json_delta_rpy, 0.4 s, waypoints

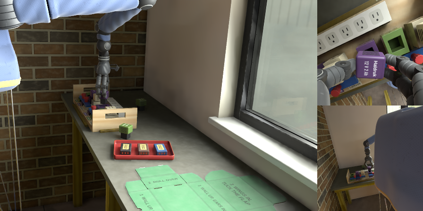R 674 -103 1004, 1 -1 -100, -80 -60 -1, 48, tips 0 -35 176, 15 35 178, -15 35 178. Base. Camera -558 -1624 1518, 71 64 -28, 68 -73 6

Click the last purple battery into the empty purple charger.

{"arm": {"position": {"x": -0.3, "y": 1.0, "z": 1.0}, "rotation": {"roll": -0.7, "pitch": 0.1, "yaw": 42.4}, "grip": 0.22, "thumb": {"thumb_x": 0.0, "thumb_y": 27.9, "thumb_z": -10.0}, "index": {"index_x": 0.0, "index_y": -22.0, "index_z": -6.4}, "middle": {"middle_x": 0.0, "middle_y": -22.7, "middle_z": -6.0}}, "base": {"forward": -0.2, "left": 0.0, "turn_left": 0.0}}
